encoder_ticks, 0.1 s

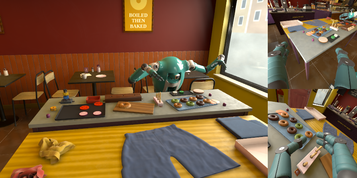R joints 46 68 18 112 -100 61 -118, 605 -319 1061, 81 48 -35, 59 -68 43, 26, tips 0 -24 144, 12 18 146, -12 18 146. L joints -11 59 82 118 -51 75 -121, 341 435 1089, 72 -61 -32, -64 -77 1, 126, tips 0 75 145, 12 -74 147, -12 -74 147. Torso joints 373. Base. Camera 2089 -850 1514, -93 17 -33, 18 98 0
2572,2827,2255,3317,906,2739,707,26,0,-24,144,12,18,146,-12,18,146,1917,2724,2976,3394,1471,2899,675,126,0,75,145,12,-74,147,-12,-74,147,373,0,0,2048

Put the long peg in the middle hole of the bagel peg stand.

2594,2824,2196,3309,770,2720,802,20,0,-21,144,12,19,146,-12,19,146,1917,2724,2976,3393,1471,2898,675,126,0,75,145,12,-74,147,-12,-74,147,373,0,0,2048
